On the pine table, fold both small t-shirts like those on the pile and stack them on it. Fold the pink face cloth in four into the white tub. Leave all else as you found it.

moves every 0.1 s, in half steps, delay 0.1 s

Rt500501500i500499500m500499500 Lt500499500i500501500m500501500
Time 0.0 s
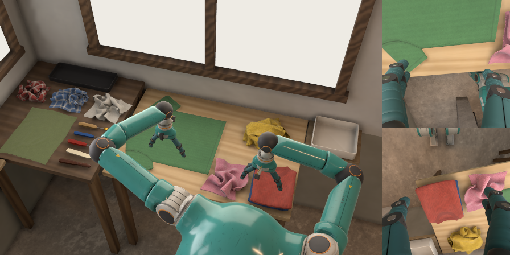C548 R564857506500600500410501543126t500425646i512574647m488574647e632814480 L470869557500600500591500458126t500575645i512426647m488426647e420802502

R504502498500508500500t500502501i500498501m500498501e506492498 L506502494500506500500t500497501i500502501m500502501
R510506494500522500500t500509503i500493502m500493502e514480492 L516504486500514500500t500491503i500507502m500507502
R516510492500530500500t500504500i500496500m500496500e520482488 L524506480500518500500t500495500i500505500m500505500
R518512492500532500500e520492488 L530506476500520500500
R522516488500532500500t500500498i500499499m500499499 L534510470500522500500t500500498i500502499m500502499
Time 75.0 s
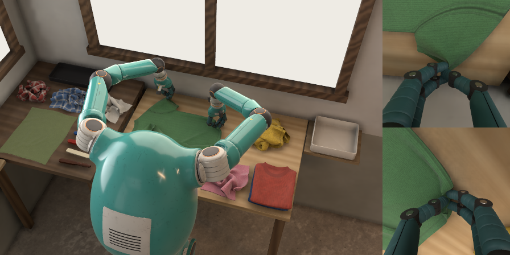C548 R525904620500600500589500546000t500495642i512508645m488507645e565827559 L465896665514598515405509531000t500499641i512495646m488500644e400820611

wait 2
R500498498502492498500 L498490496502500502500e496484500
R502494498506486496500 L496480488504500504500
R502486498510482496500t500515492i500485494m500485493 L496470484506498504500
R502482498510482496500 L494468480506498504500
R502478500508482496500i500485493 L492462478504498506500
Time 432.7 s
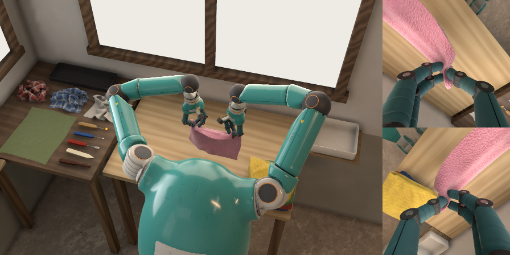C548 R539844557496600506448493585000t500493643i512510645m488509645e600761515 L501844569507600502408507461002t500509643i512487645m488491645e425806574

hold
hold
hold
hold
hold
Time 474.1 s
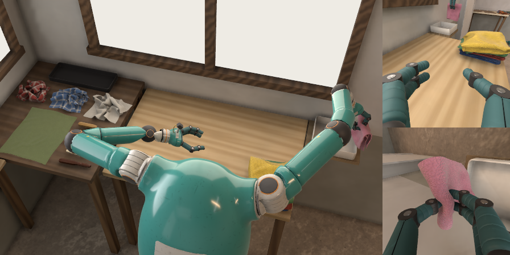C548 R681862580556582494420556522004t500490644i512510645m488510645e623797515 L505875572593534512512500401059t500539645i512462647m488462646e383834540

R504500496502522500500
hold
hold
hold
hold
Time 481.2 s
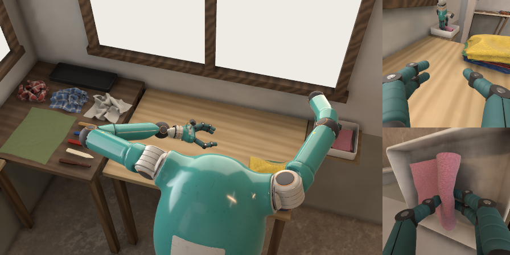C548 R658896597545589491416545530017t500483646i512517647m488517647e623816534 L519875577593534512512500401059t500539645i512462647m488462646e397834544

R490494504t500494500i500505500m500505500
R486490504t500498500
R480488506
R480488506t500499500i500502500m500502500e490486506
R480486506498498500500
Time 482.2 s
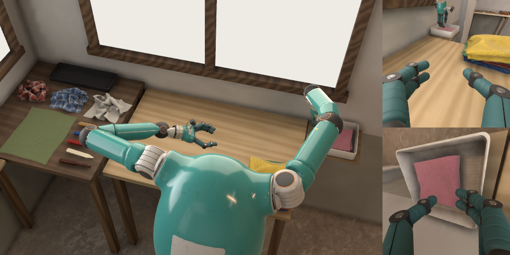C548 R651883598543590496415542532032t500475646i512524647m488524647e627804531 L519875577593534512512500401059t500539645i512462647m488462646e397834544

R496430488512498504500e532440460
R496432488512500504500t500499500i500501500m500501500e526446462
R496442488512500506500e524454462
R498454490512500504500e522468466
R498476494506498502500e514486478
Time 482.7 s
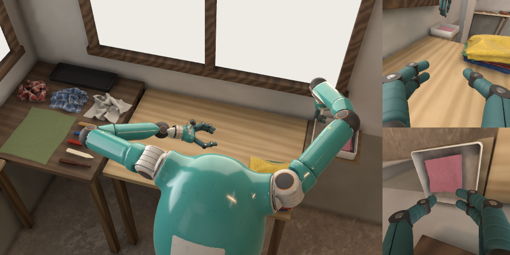C548 R650867596539592507413535535034t500474646i512525647m488525647e633792522 L519875577593534512512500401059t500539645i512462647m488462646e397834544

Re504496494
hold
hold
R502492484502502504500t500499500i500501500m500501500 L492490504504500508500
R504482466506504508500t500498500i500502500m500502500 L484478506506500516500
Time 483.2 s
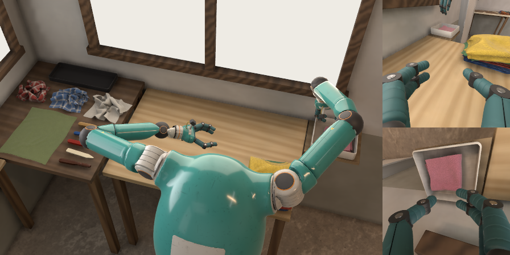C548 R650865595539592508413534535034t500474646i512525647m488525647e635790519 L519875577593535512512500401059t500539645i512462647m488462646e397834544

R508476450506504510500 L476468510508500520500
R510476440506502510500t500498500i500502500m500502500 L470466510506498520500
R510470432506502510500 L466460512506498520500
R510466426506504510500t500498500i500502500m500502500e534478418 L462456514508500520500
R510464422504504510500 L460454514508500520500
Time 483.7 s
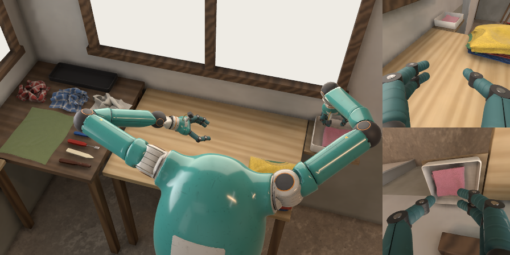C548 R652858578530594513411522540039t500471646i512528647m488528647e646784498 L510865581584552515512510401059t500539645i512462647m488462646e395808545

R510462420504502510500t500498500i500502500m500502500 L460454514506500520500
R510464416506502512500 L460452516506500520500
R510464416506504512500t500498500i500502500m500502500 L460452516508500518500
R510464420504504510500 L462452514508500518500
R510466424504504510500t500498500i500503500m500502500 L464456514508500520500
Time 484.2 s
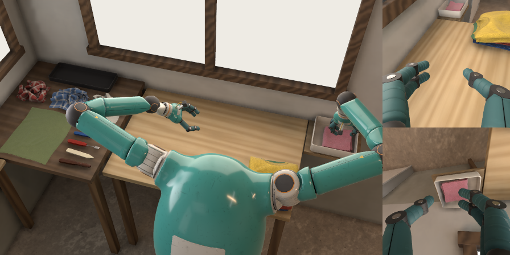C548 R654849558522596518411512543044t500469646i512530647m488530647e652784477 L500853584575563519510518402059t500539645i512462647m488462646e394794538

R508468432506502510500t500498500 L466460514506500520500
R508474438504502510500t500497500m500503500 L468464512506500520500
R508478448504504510500t500498500 L474470510508500520500
R506482458504504510500i500501500 L480478508508500518500
R502490478 L490486506504500512500
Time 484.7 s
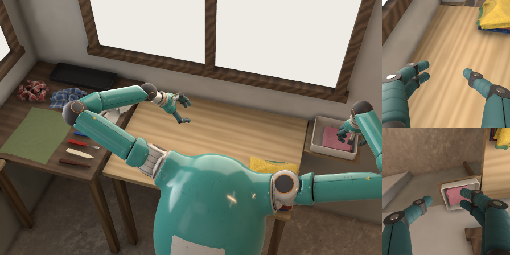C548 R656841541514597522411502546049t500466646i512532647m488533647e653788455 L491844588562575524506526404059t500539645i512462647m488462646e394786532

hold
R500500500500500500500
hold
hold
hold
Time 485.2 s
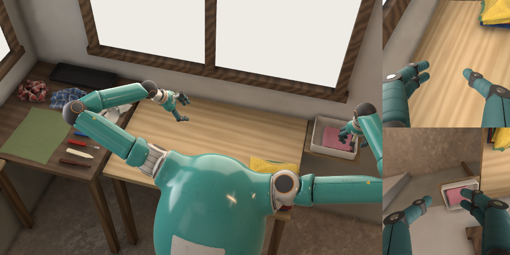C548 R656840539512597523411500546050t500466646i512533647m488533647e653789452 L490843588559577525505527404059t500539645i512462647m488462646e395786532

hold
hold
hold
hold
hold
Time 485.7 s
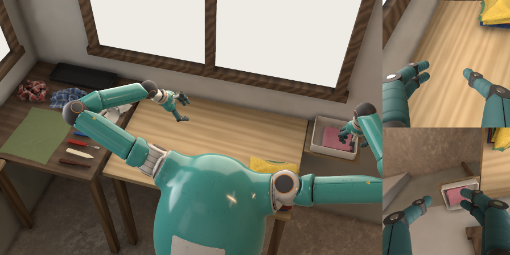C548 R656840539512597523411500546050t500466646i512533647m488533647e653789452 L490843588559577525505527404059t500539645i512462647m488462646e395786532

hold
hold
hold
hold
hold
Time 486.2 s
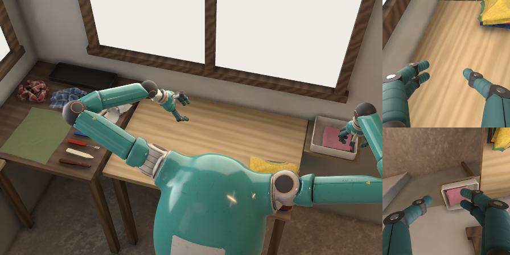C548 R656840539512597523411500546050t500466646i512533647m488533647e653789452 L490843588559577525505527404059t500539645i512462647m488462646e395786532

done
